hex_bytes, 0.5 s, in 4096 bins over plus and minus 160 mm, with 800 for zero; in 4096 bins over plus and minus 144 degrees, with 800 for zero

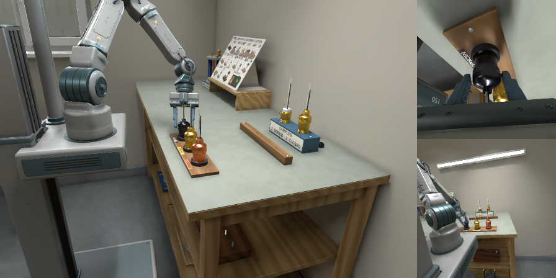R -87 360 993, 1 87 -50, 100 0 1, 53. Base. Camera 432, 1 39 92, 100 -2 0

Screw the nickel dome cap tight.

82080483683E801868B2E800800800
